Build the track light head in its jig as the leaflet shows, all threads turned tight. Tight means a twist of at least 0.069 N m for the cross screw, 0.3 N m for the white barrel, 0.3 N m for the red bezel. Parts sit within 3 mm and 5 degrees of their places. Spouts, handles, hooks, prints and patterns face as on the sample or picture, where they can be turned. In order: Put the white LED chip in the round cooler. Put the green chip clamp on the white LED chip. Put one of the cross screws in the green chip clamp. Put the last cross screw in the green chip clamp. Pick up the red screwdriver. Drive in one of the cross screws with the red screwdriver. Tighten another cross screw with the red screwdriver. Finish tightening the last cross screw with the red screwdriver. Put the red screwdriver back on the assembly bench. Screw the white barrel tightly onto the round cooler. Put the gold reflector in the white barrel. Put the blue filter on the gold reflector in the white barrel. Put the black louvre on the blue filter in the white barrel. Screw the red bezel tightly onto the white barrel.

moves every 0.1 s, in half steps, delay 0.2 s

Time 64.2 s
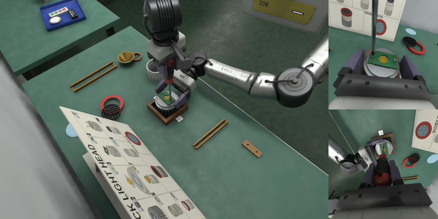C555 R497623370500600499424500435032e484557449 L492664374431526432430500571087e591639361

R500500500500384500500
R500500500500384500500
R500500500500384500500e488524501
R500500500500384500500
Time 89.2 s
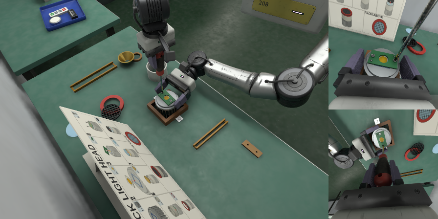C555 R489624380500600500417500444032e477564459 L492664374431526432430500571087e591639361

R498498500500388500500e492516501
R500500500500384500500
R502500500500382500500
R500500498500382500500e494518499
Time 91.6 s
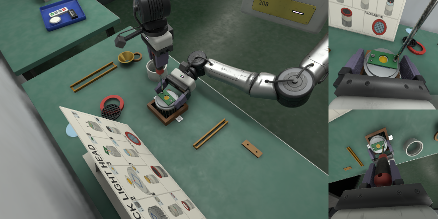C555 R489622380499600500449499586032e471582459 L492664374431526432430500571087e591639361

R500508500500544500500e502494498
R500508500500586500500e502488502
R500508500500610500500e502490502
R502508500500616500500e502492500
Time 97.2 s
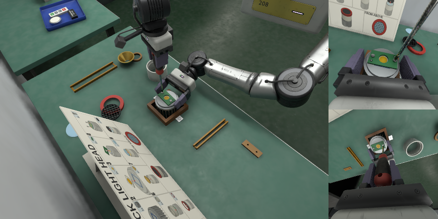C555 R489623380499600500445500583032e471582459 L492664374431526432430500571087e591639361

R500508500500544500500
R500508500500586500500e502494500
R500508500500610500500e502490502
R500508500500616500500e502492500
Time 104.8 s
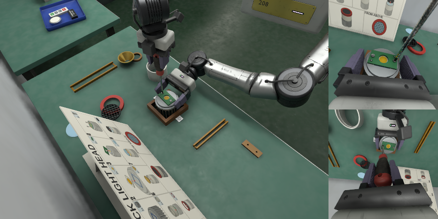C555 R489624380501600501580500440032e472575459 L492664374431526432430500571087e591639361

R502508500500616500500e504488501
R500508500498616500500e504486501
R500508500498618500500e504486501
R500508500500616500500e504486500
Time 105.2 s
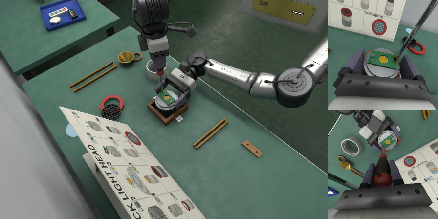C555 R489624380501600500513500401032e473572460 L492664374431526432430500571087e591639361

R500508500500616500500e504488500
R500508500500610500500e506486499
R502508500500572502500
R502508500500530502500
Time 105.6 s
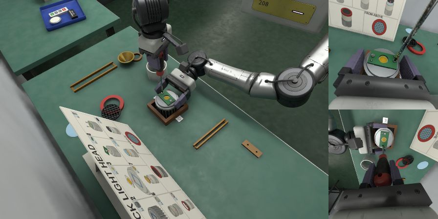C555 R489624380501600500437500422032e474569460 L492664374431526432430500571087e591639361

hold
hold
R500498500498486500500
R500490500498466500500
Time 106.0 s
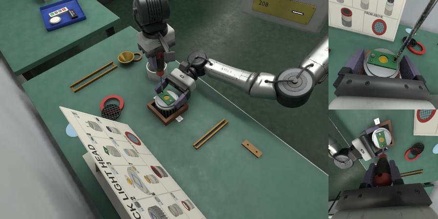C555 R489624380500600500416500446032e475567459 L492664374431526432430500571087e591639361

R500488500500432500500
R500492500500404500500e496508500
R500498500500388500500e494514501
R500500500500384500500
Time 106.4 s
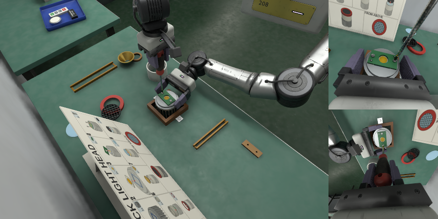C555 R489623380500600499432499427032e475568460 L492664374431526432430500571087e591639361

R500500500500382500500e494518499
R500500500500382500500
R500500500500382500500
R500500500502384500500e497514494
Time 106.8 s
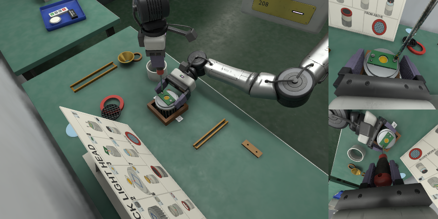C555 R489623380500600499506499400032e473572460 L492664374431526432430500571087e591639361

R500498500502384500500
R500498498500384500500e498510498
R500500500500382500500
R500500500500382500500
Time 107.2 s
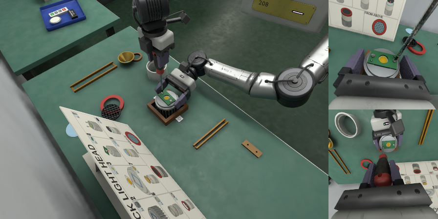C555 R489623380501600500578500437032e472575459 L492664374431526432430500571087e591639361

R500500500500382500500e498510498
R500500500500384500500
R500498500500382500500
R500500500500382500500e498510498
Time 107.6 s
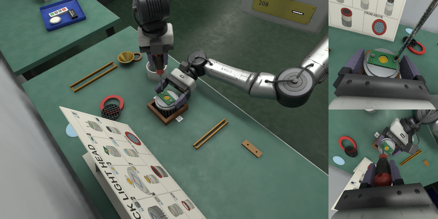C555 R489623380500600501599500516032e472578459 L492664374431526432430500571087e591639361

R500500500500384500500
R500498500500384500500
R500500500500382500500e498508500
R500500500500382500500
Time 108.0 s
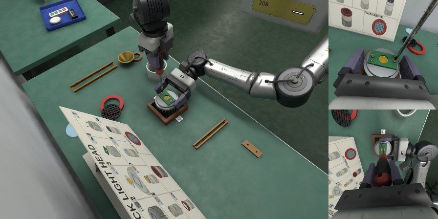C555 R489623380500600501563500577032e471580459 L492664374431526432430500571087e591639361

R500500500500382500500
R498500500500388500500e498510500
R498502500500414500500
R500508500500444500500
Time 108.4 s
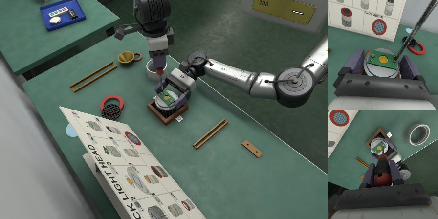C555 R489623380499600500475499597032e471583459 L492664374431526432430500571087e591639361

R502512500500472500500
R500510500500498500500
R500508500500544500500
R500508500500588500500e500494502
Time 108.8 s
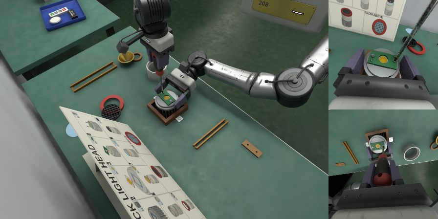C555 R489624380499600500435499576032e470584459 L492664374431526432430500571087e591639361

R500508500500610500500e502490500
R500508500500616500500e502490500
R500508500500618500500e502492500
R502508500500616500500e500494504
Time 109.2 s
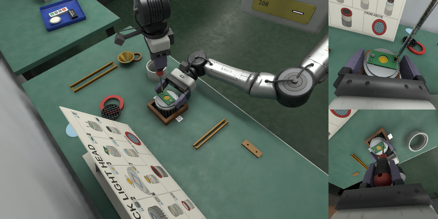C555 R489624380499600500478499598032e471583459 L492664374431526432430500571087e591639361

R502508500500616500500e500494504
R502508500500618500500e500494504
R500508500500616500500e500494504
R500508500500616500500e502492500
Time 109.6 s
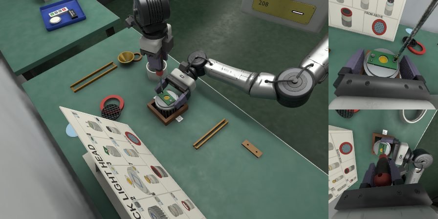C555 R489624380500600501556499583032e471581459 L492664374431526432430500571087e591639361

R502508500500616500500e502492500
R502508500500616500500e502492500
R502508500498616500500e500494504
R500508500498616500500e502490502
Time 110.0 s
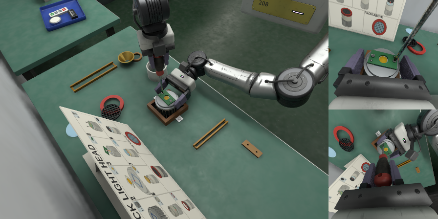C555 R489624380500600501596500527032e472579459 L492664374431526432430500571087e591639361

R500508500498618500500e502490502
R500508500500618500500e502490502
R502508500498618500500e502490502
R502508500498618500500e502488504
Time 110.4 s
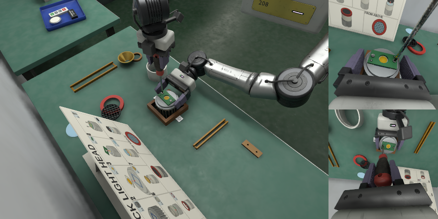C555 R489624380500600501586500449032e472576459 L492664374431526432430500571087e591639361

R500508500498618500500e504488500
R500508500500616500500e504486501
R500508500500618500500e504488500
R500508500500618500500e504488500
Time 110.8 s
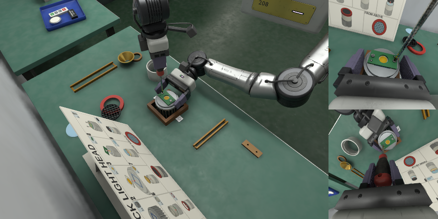C555 R489624380500600500513500401032e473573460 L492664374431526432430500571087e591639361

R500508500498618500500e504486501
R502508500498610500500e506484499
R502508500498574500500
R500508500500534500500
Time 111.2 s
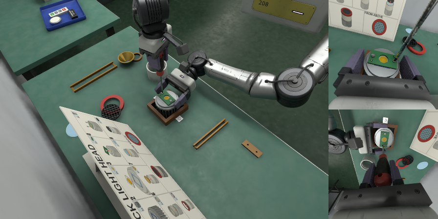C555 R489624380500600500438500422032e474570460 L492664374431526432430500571087e591639361

hold
hold
R500498500500490500500
R500490500500470500500
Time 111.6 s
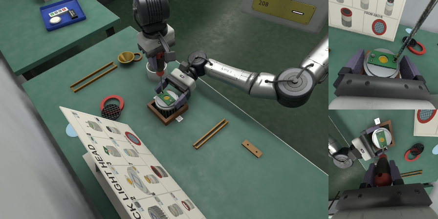C555 R489624380500600500417500444032e475569460 L492664374431526432430500571087e591639361

R500488500500438500500
R500494500500412500500
R500500500500398500500e496512500
R500498500500394500500
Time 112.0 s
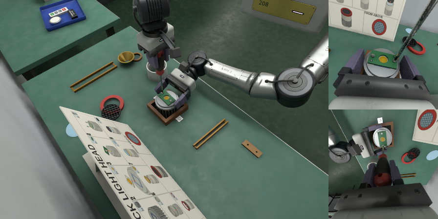C555 R489623380500600500431500428032e474570460 L492664374431526432430500571087e591639361

R500498500500394500500
R500500500500394500500e496514497
R500500500500394500500
R500500500500394500500
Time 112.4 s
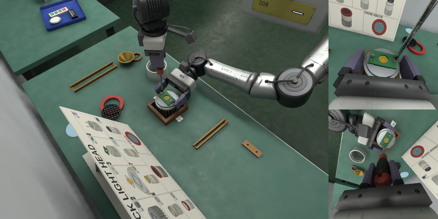C555 R489623380500600500498500400032e473573460 L492664374431526432430500571087e591639360

R500500498500396500500e498512496
R500500498500394500500
R500498500500394500500
R500498502502394500500e498510498
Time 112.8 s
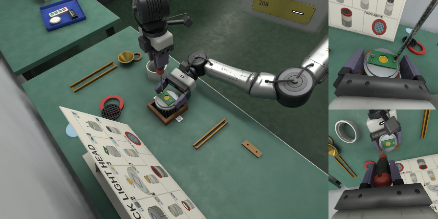C555 R489623380500600500566500425032e472576460 L492664374431526432430500571087e591639361

R500500500500394500500
R500500500500394500500e498506500
R500500500500396500500
R500498500500398500500
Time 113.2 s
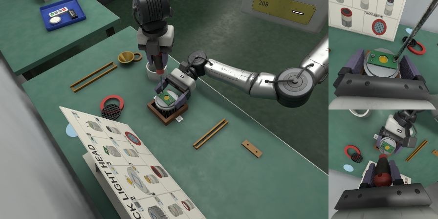C555 R489623380500600500600500491032e472578459 L492664374431526432430500571087e591639361

R500504500500420500500
R498508500500448500500
R500512500500474500500
R500512500500498500500e500498502
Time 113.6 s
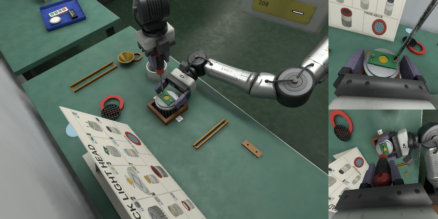C555 R489623380500600500583500556032e471580459 L492664374431526432430500571087e591639361

R500508500500536500500e502492500
R500508500500572500500e502494500
R500508500500592500500e500496502
R500508500500600500500e500494504
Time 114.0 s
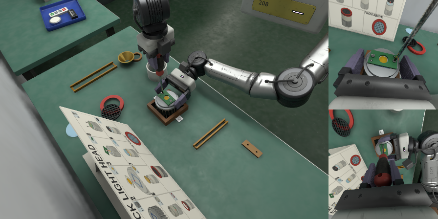C555 R489624380500600501582499557032e471580459 L492664374431526432430500571087e591639361

R500508500498604500500e500492504
R500508500500604500500e502494500
R502508500500602500500e502494500
R500508500498596500500e502492500
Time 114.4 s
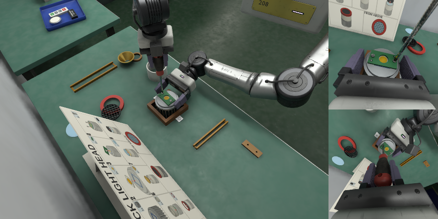C555 R489624380500600501600500497032e472579459 L492664374431526432430500572087e591639360

R500508500498566500500
R500508500
R500508500500512500500
hold
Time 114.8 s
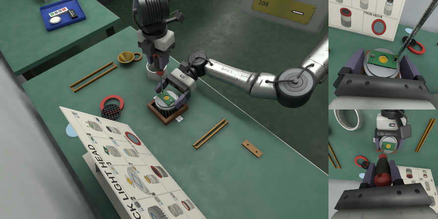C555 R489624380501600501582500443032e472577459 L492664374430526433431500572087e591639360

R500508500498516500500
R500508500498552500500
R500508500498594500500
R500508500500618500500e502488504
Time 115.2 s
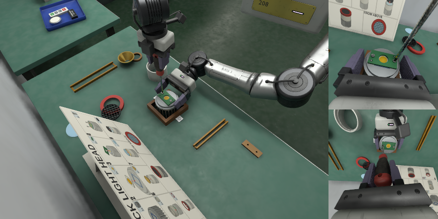C555 R489624380500600501580500440032e472577459 L492664374430526433431500572087e591639360

R500508500500616500500e504486501
R500508500498580500500e502492502
R500508500498538500500e500498500
hold
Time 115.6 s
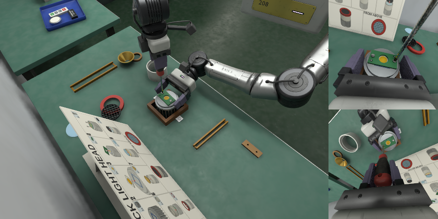C555 R489624380501600500526500403032e473574459 L492664374430526433431500572087e591639360

hold
R500508498500542500500
R500508500498576500500
R500508500498596500500
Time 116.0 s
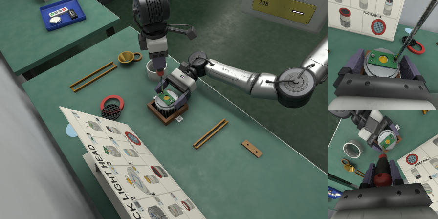C555 R489624380500600500513500401032e473574460 L492664374430526434431500573087e591639360

R498508500498590500500e502490504
R498508500498564500500e504490500
R498508500498538500500 L500500498
hold
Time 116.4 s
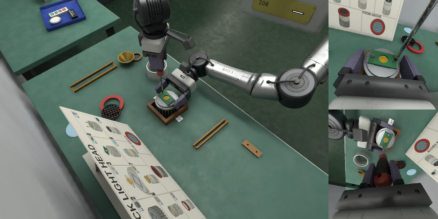C555 R489624380500600501466501406033e473572459 L492664374428526435433500574087e592639359

hold
R500508498498496496500
R500508498498482496500
R502508500498482498500
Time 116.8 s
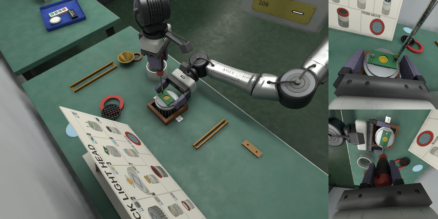C555 R489624380499600501456500410033e474571459 L492664374428526436433500575087e592639359

R502508500498490498500
hold
hold
R500496500
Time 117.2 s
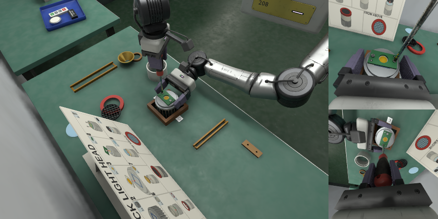C555 R489624380499600500466500406033e473572459 L492664374431526433430500572087e591639360

R500486500
R507484491
R515490478
R526494465500500502500
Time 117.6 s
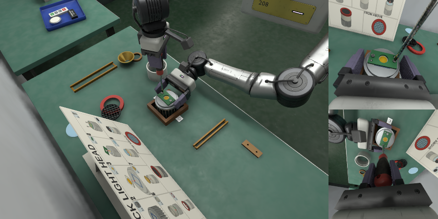C555 R489623380500600500466500406033e473572460 L492664374431526433430500572087e591639360

R533494458e521486455
R530496462
R523498473500492502500
R510498487500456502500
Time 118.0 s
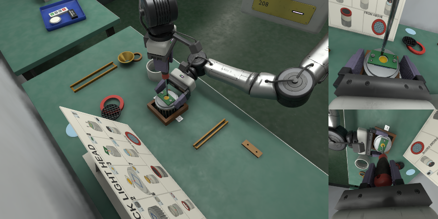C555 R495622373499600500466500406033e476571453 L492664374431526432430500571087e591639361

R503498494500416500500
R500500498500396498500e494516501
R500500500500392500500
R500498500500390500500
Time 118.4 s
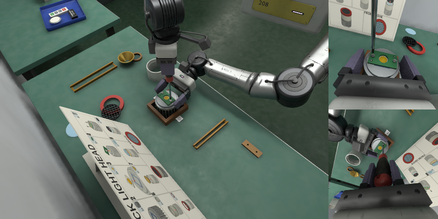C555 R497622370499600500504500400033e477572449 L492664374431526432430500571087e591639361

R500500500500390500500e496512499
R500500498500388500500
R500498498500388500500
R500500500500390500500e496514499
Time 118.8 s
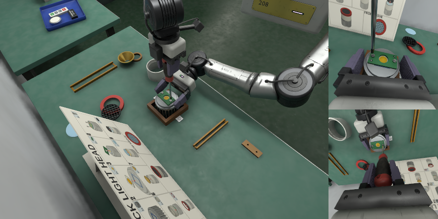C555 R497622370500600499573500432033e476575450 L492664374431526432430500571087e591639361

R500498500500390500500
R500500500500390500500
R500500498500390500500e498512498
R500498498500388500500
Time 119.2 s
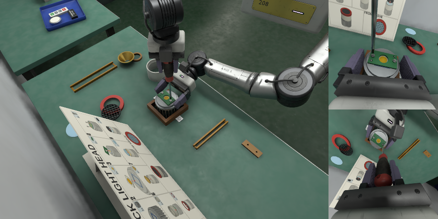C555 R497622370500600499600500503033e475577449 L492664374431526432430500571087e591639361

R500498500500390500500
R500500500500390500500e498510500
R500500500500390500500
R500500500500390500500
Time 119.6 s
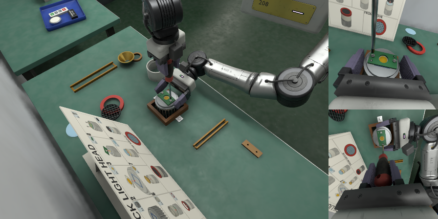C555 R497622370501600500575499566033e475581449 L492664374431526432430500571087e591639361

R500500500500388500500e498510500
R500498498498390500500
R500498498500390500500
R500498500500390500500e500508496
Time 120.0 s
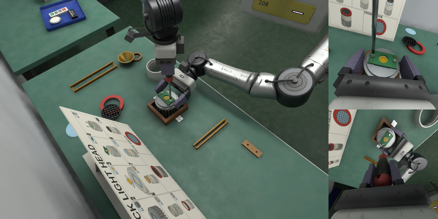C555 R497622370501600501496499600033e474583448 L492664374431526432430500571087e591639361

R500500500500388500500
R500498500500390500500
R500500500500388500500e500506498
R500498498500388500500
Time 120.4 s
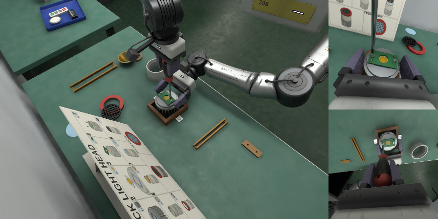C555 R497622370501600501427500568033e474584448 L492664374431526432430500571087e591639361

R498498498500396500500
R500500500500434500500
hold
R500498500500496500500
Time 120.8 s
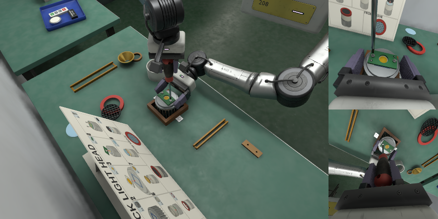C555 R497622370499600501400499501033e474586447 L492664374431526432430500571087e591639361

hold
hold
R500504498
R500510498
R500516498
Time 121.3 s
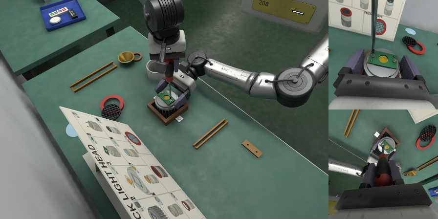C555 R497622370499600501400500496033e474587447 L492664374431526432430500571087e591639361

R498516500500506500500e499500504
R500512500500544500500e499496506
R500508500500586500500e500494502
R502508500500610500500e500500500
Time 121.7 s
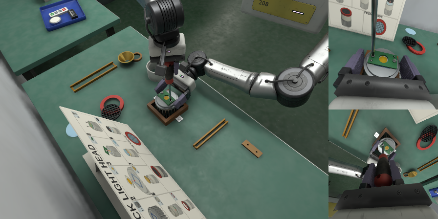C555 R497624370499600501400499497033e474587447 L492664374431526432430500571087e591639361

R502508500500614500500e500498500
R502508500500614500500e500494502
R500508500500616500500e499494506
R500508500500616500500e499496506
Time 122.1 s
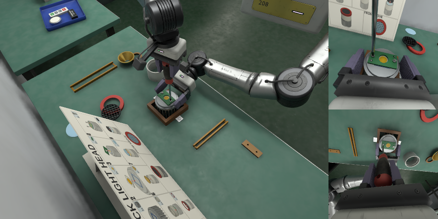C555 R497624370500600501415499552033e474586448 L492664374431526432430500571087e591639361

R500508500500616500500e499496506
R502506500500616500500e500494502
R502506498500616500500
R502506498500616500500
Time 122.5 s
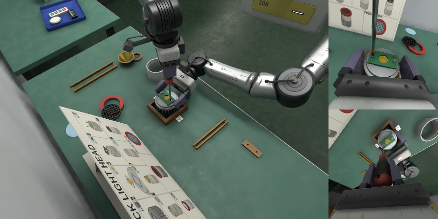C555 R497624370501600501489500599033e474584448 L492664374431526432430500571087e591639361

R500506498500616500500e502490500
R500506500500618500500
R500506500498618500500
R502506500498616500500e500490504
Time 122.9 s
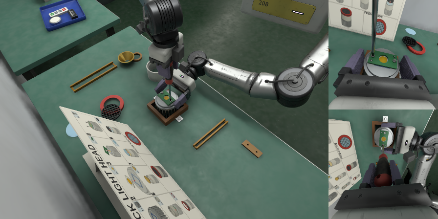C555 R497624370501600500564499577033e474583449 L492664374431526432430500571087e591639361

R500506498500616500500
R500506498500616500500
R500506498500618500500e502488502
R500506500498618500500
